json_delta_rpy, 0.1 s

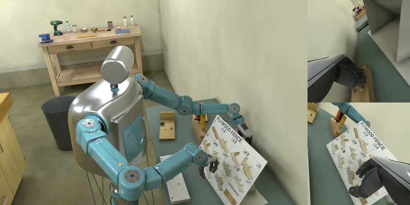R 513 -35 160, 2 5 -100, 44 90 5, 40, tips 15 19 124, 21 74 125, 4 75 125. L 634 356 55, 0 0 -100, -83 56 0, 0, tips 16 -37 126, 24 -51 126, 7 -52 126. Base. Camera 714 -976 1055, -38 80 -47, 92 39 -8

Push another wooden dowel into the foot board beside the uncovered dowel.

{}
